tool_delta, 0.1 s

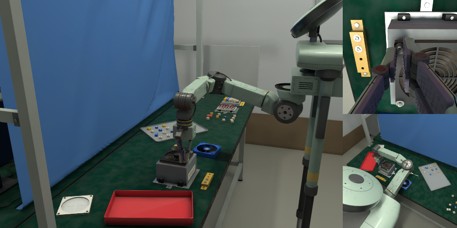R 44 590 1201, 0 100 0, -94 0 35, 7. Base. Camera 712, -1 31 95, 100 2 0

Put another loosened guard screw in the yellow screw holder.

R500500498500500500499 B500500500
